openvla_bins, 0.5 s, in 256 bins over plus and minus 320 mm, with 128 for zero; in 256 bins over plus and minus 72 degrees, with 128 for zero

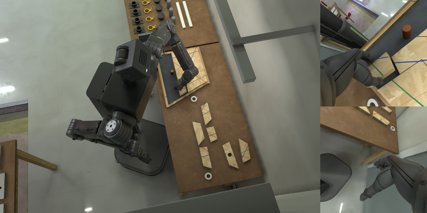R -107 290 1561, -28 26 92, 90 40 16, 81, tips 13 -10 103, 18 89 104, 3 90 105, -11 90 102, -24 88 86. L 145 -135 1767, 28 33 90, 94 -28 -19, 43, tips 12 -11 105, 20 -67 105, 5 -67 105, -9 -36 47, -18 -35 43. Base. Camera 1645, -3 -38 -93

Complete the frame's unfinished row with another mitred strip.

128 128 128 128 128 128 255 128 128 128 128 128 128 128 128 128 128 128 128 128 128 128 130 131 136 128 128 128 90 129 128 128 128 128 128 128 128 128 128 128 128 128 128 128 128 128 128
